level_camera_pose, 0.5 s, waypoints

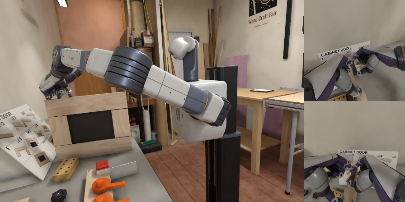R -453 71 692, 9 78 -62, -99 -2 -16, 19, tips 19 23 123, 17 72 125, 6 44 73, -10 41 65, -21 39 58. L -425 65 687, -9 78 62, 99 -1 16, 49, tips 7 0 123, 13 -84 125, 6 -43 74, -10 -40 66, -21 -39 60. Base. Camera 386, -1 18 98, 100 8 0
R387518423509578438401498484019t500500500i500500500m500500500r500500500l500500500 L394516422491578562599499516049t500500500i500500500m500500500r500500500l500500500 B500500500

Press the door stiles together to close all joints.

R387518423510579439401500484024t496496500i498502500m500500499 L410512422490579561599499516027t507485501i502505501m500500499l500500499
